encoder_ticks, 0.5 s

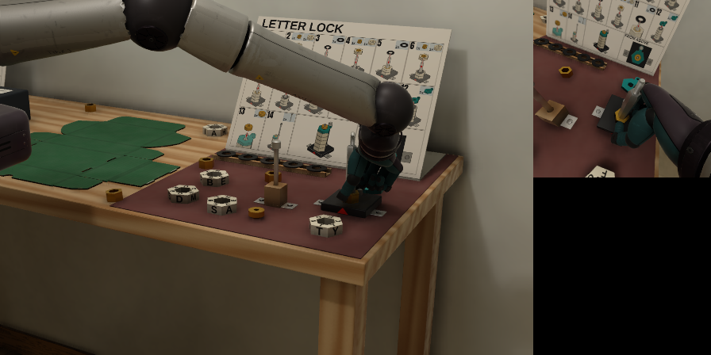R joints 81 82 38 41 6 65 -63, 419 -520 22, 2 39 -92, 100 -8 -1, 20, tips 17 23 107, 17 71 107, 6 43 74, -10 41 64, -22 39 59. Torso joints 746. Base. Camera -751 -866 465, 87 37 -32, 39 -92 1
2968,2976,2476,2515,2111,2784,1329,20,17,23,107,17,71,107,6,43,74,-10,41,64,-22,39,59,746,0,0,2048

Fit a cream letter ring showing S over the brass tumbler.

2974,2936,2478,2532,2115,2799,1348,20,17,23,107,17,72,108,6,44,74,-10,40,66,-21,39,59,746,0,0,2048
